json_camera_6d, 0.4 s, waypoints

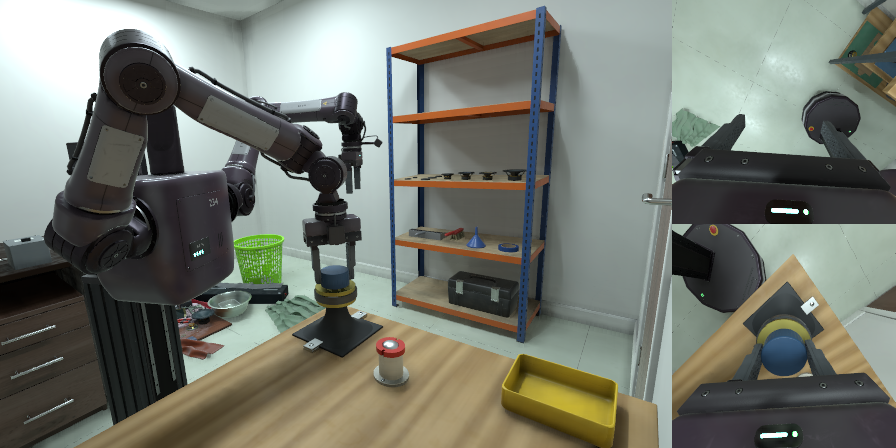R -3 106 729, 6 97 22, 97 -11 22, 59. L 60 -122 1189, 5 98 21, -27 21 -94, 110. Base. Camera 385, -5 -98 -21
{"right": {"position": [-0.003, 0.106, 0.729], "rotation": [-0.239, -0.200, 0.950, 0.969, -0.106, 0.221], "gripper": 0.059}, "left": {"position": [0.060, -0.122, 1.189], "rotation": [0.961, 0.008, -0.275, -0.270, 0.214, -0.939], "gripper": 0.110}, "base": [0.000, 0.000, 0.000]}

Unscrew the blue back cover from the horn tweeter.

{"right": {"position": [-0.003, 0.106, 0.725], "rotation": [-0.790, -0.084, 0.607, 0.610, -0.205, 0.766], "gripper": 0.074}, "left": {"position": [0.060, -0.123, 1.188], "rotation": [0.961, 0.007, -0.276, -0.271, 0.216, -0.938], "gripper": 0.110}, "base": [0.000, 0.000, 0.000]}
